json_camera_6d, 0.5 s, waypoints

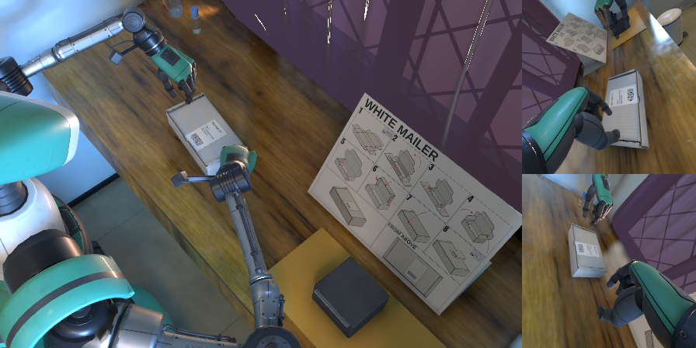R -66 6 1243, 1 42 91, 4 -91 42, 25, tips 15 19 124, 16 74 126, 6 44 74, -10 41 66, -22 39 60. L -205 -197 1398, 4 57 82, -86 -40 32, 17, tips 15 -24 125, 15 -69 126, 6 -43 74, -10 -40 66, -22 -39 59. Base. Camera 1185, 0 -55 -84
{"right": {"position": [-0.066, 0.006, 1.243], "rotation": [-0.999, -0.028, 0.024, 0.036, -0.905, 0.423], "gripper": 0.025, "thumb": [0.015, 0.019, 0.124], "index": [0.016, 0.074, 0.126], "middle": [0.006, 0.044, 0.074], "ring": [-0.010, 0.041, 0.066], "little": [-0.022, 0.039, 0.060]}, "left": {"position": [-0.205, -0.197, 1.398], "rotation": [-0.506, 0.723, -0.471, -0.861, -0.395, 0.319], "gripper": 0.017, "thumb": [0.015, -0.024, 0.125], "index": [0.015, -0.069, 0.126], "middle": [0.006, -0.043, 0.074], "ring": [-0.010, -0.040, 0.066], "little": [-0.022, -0.039, 0.059]}, "base": [0.000, 0.000, 0.000]}

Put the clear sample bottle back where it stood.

{"right": {"position": [-0.066, 0.007, 1.243], "rotation": [-0.999, -0.028, 0.025, 0.036, -0.905, 0.424], "gripper": 0.025, "thumb": [0.015, 0.019, 0.124], "index": [0.015, 0.074, 0.126], "middle": [0.006, 0.043, 0.074], "ring": [-0.010, 0.041, 0.066], "little": [-0.021, 0.039, 0.059]}, "left": {"position": [-0.235, -0.259, 1.402], "rotation": [-0.215, 0.816, -0.537, -0.974, -0.138, 0.181], "gripper": 0.025, "thumb": [0.015, -0.019, 0.125], "index": [0.015, -0.075, 0.126], "middle": [0.006, -0.043, 0.074], "ring": [-0.010, -0.040, 0.066], "little": [-0.022, -0.039, 0.059]}, "base": [0.000, 0.000, 0.000]}
